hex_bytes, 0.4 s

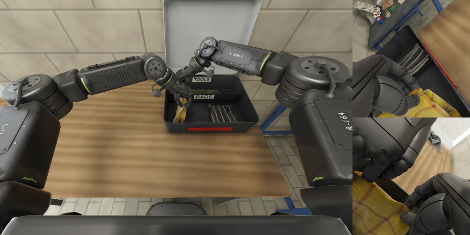R 26 392 465, -2 100 1, -100 -2 -1, 0, tips 15 35 103, 19 48 105, 5 47 104, -8 36 47, -18 35 43. L 27 393 367, 1 100 0, -100 1 -7, 0, tips 11 -36 103, 20 -49 104, 5 -49 104, -8 -36 47, -19 -35 43. Base. Head 0 52. Camera 549, 0 79 61, 100 0 0

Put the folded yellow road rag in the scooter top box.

80660C97B800800800FFF80080080080080080080080080080080080080080080081E61D98A800800800FFF800800800800800800800800800800800800800800800800800800800800
